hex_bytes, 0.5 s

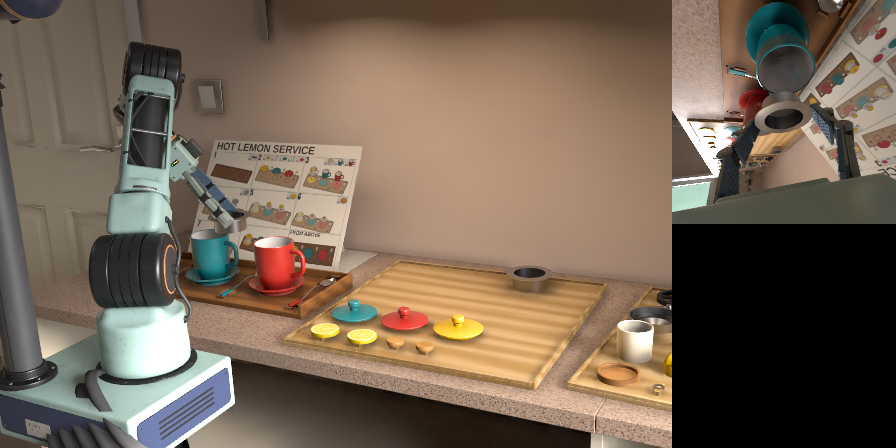R -259 445 1756, 59 81 3, -5 1 100, 90. Base. Camera 1411, -2 27 96, 100 6 0

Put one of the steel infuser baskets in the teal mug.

A258EA72B800800800606800800800
